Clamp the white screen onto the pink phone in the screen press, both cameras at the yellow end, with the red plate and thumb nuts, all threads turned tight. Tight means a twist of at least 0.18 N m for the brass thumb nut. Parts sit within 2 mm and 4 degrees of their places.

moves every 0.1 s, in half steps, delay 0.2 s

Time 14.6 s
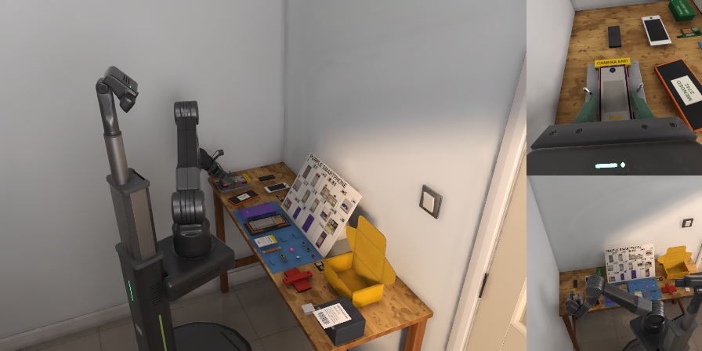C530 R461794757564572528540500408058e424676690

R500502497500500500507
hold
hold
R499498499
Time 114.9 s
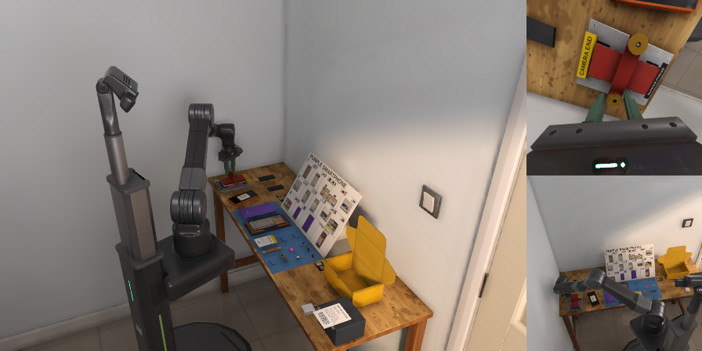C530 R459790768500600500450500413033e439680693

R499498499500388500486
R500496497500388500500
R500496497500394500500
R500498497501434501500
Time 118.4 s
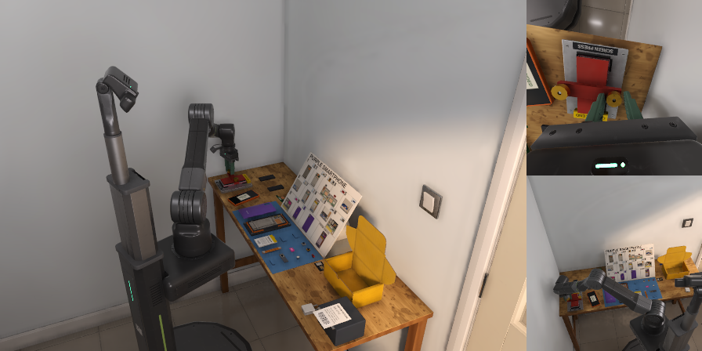C530 R459790768500600500433500574033e439680693

R499498499500388500500
R500498497500388500500
R500498497500386500500
R500498497500386500500
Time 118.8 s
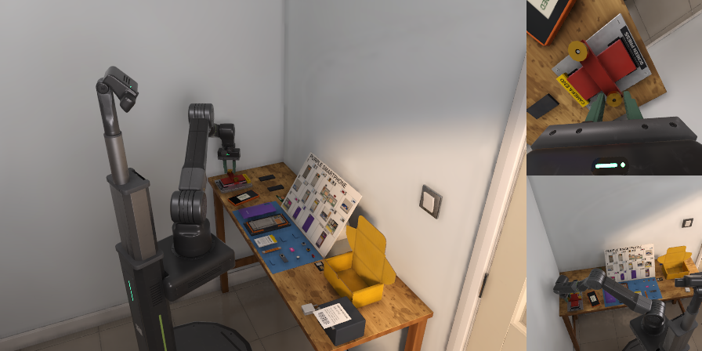C530 R458790768500600500400500499033e439680693

R500498497500388500500
R500498497500388500500
R500498497500388500500
R500498497500386500500
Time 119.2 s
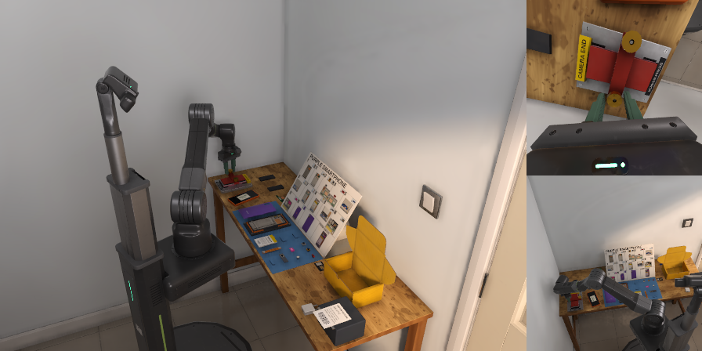C530 R459790768500600500442500419033e439680693

R500498497500386500486
R499498499500388500500
R499496499500402500500
R499496499501480499500
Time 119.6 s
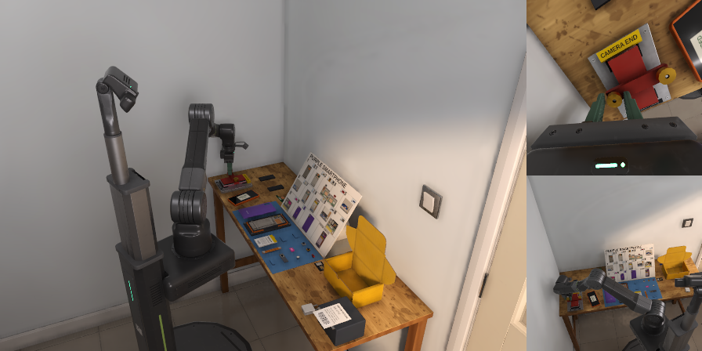C530 R459790768500600500511500401033e439680693

R499496499501564499500
R499496499501604501493
R499496499501612501504
R499496499500614500500
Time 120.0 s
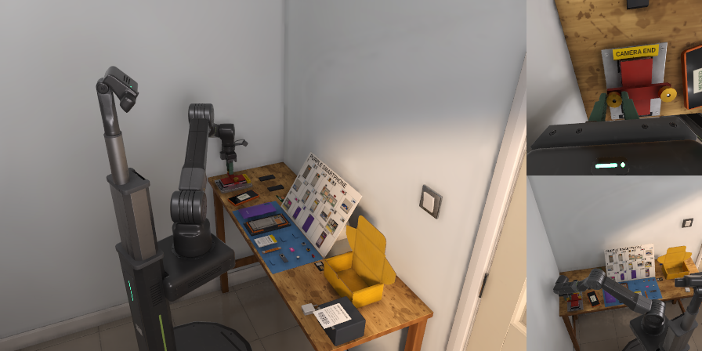C530 R459790768501600500528499404026e439680693

R499496499501614499500
R499496499501614499500
R500496500500612500500
R500496500501612501500
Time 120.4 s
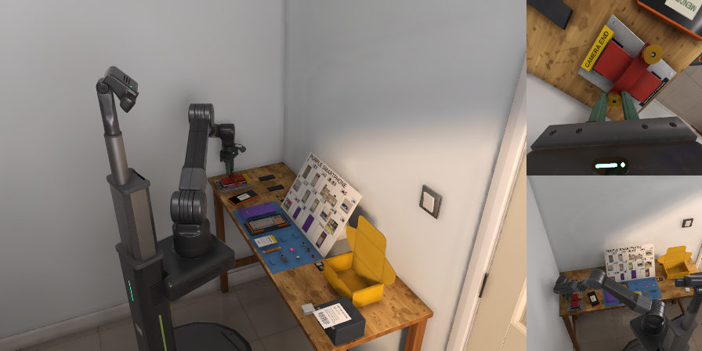C530 R459790768500600500448500415026e439680693

R500496500503614500500
R500496500501614499500
R500496500501614499500
R500496500501612499500
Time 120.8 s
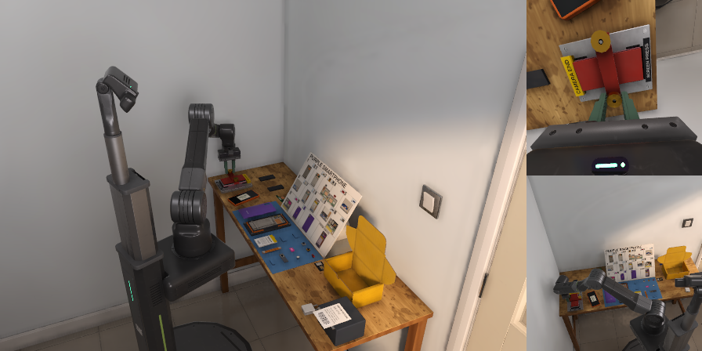C530 R458790768500600500402500481026e439680693

R500496500501612499500
R500496500501614499500
R500496500501614499510
R500496500500612500508
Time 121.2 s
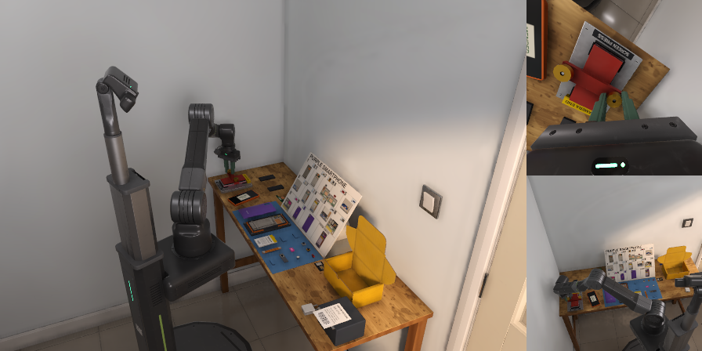C530 R458790768500600500420500560026e439680693

R501496499500598500500
R501496499501522499500
R501496499501436499500
R500498497500394500500
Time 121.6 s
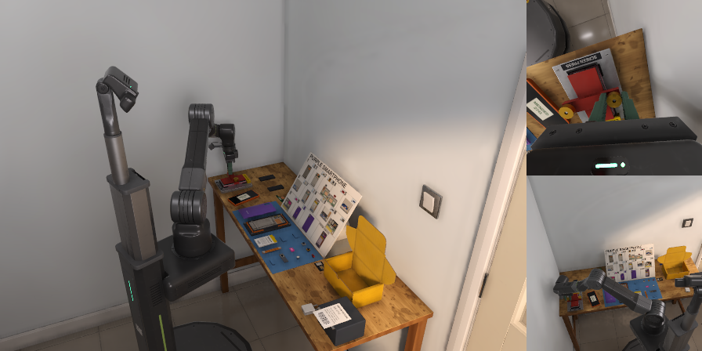C530 R458790768500600500490500600034e439680693

R500498497500388500500
R500498497500388500500
R500498497500386500500
R500498497500386500500
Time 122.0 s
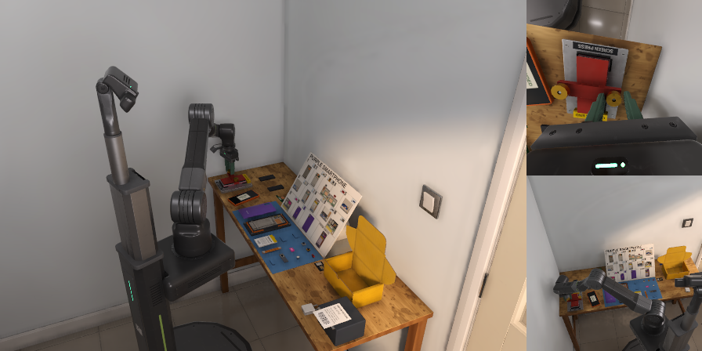C530 R459790768500600500432500574034e439680693

R500498497500388500500
R499498499500388500500
R499498499500386500500
R500498497500386500500
